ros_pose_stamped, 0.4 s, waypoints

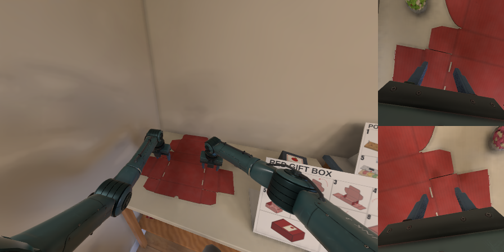R 614 -34 825, 23 -2 -97, -8 -100 0, 66. L 640 250 832, 25 -1 -97, -8 -100 -1, 64. Base. Camera 117 13 1396, 84 13 -52, 15 -99 0
right_pose: {position: {x: 0.6143, y: -0.0337, z: 0.8248}, orientation: {x: 0.992, y: -0.042, z: 0.117, w: 0.006}}
right_gripper: {position: 0.0663}
left_pose: {position: {x: 0.6404, y: 0.2499, z: 0.8318}, orientation: {x: -0.991, y: 0.042, z: -0.125, w: 0.001}}
left_gripper: {position: 0.0636}
base: {forward: 0.0000, left: 0.0000, turn_left: 0.000}

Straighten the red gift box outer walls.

right_pose: {position: {x: 0.6141, y: -0.0336, z: 0.8248}, orientation: {x: 0.992, y: -0.042, z: 0.121, w: 0.006}}
right_gripper: {position: 0.0128}
left_pose: {position: {x: 0.6403, y: 0.2507, z: 0.8312}, orientation: {x: -0.991, y: 0.042, z: -0.124, w: 0.000}}
left_gripper: {position: 0.0101}
base: {forward: 0.0001, left: 0.0001, turn_left: 0.000}
